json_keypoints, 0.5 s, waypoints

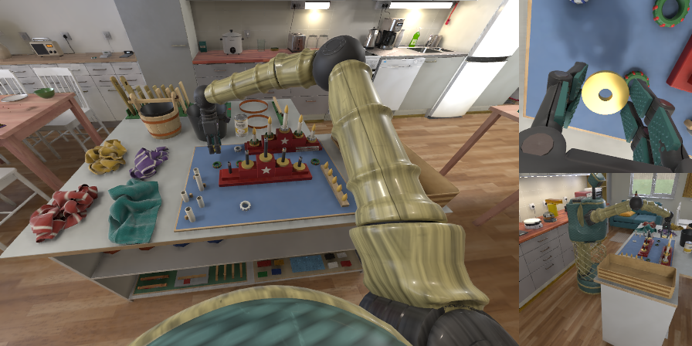R 880 -81 88, 1 0 -100, -97 23 -1, 52. Base. Head -20 43. Camera 128 -28 592, 69 -25 -68, -34 -94 0
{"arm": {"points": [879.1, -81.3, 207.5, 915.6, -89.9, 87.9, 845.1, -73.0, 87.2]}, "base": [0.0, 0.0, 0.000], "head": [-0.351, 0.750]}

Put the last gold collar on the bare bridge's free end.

{"arm": {"points": [746.2, -111.1, 269.1, 780.7, -119.1, 149.2, 712.1, -102.7, 149.1]}, "base": [-0.1, 0.0, 0.000]}
